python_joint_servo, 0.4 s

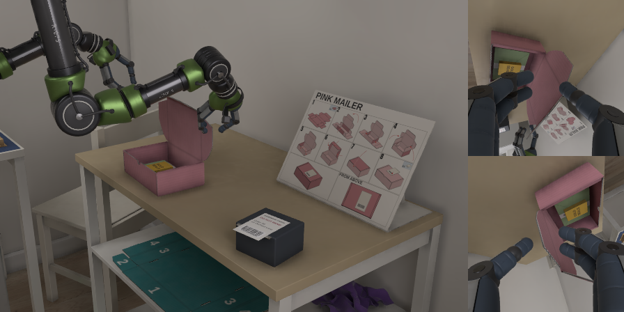R joints 11 1 109 21 -75 -156, 520 -192 1004, 2 57 -82, -92 33 21, 32, tips 0 -25 146, 12 24 147, -12 24 147. L joints -1 -28 138 1 -45 -157, 433 177 1065, 44 -28 -85, 89 29 36, 32, tips 0 25 146, 12 -23 146, -12 -24 147. Torso joints 756. Base. Camera -299 -1475 1481, 53 77 -35, 82 -57 0
right.servo_j([0.200, 0.012, 1.897, 0.363, -1.301, -2.718])
right.gripper.move(0.032)
right.move_thumb(0.000, -0.025, 0.146)
right.move_index(0.012, 0.024, 0.147)
right.move_middle(-0.012, 0.024, 0.147)
left.servo_j([-0.012, -0.492, 2.406, 0.024, -0.777, -2.743])
left.gripper.move(0.032)
left.move_thumb(0.000, 0.025, 0.146)
left.move_index(0.012, -0.023, 0.146)
left.move_middle(-0.012, -0.024, 0.147)
torso.move(0.756)
base.move(0.000, 0.000, 0.000)

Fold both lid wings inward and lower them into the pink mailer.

right.servo_j([0.199, 0.036, 1.876, 0.399, -1.306, -2.769])
right.move_thumb(0.000, -0.025, 0.145)
right.move_middle(-0.012, 0.025, 0.147)
left.servo_j([0.182, -0.095, 2.072, 0.335, -1.231, -2.798])
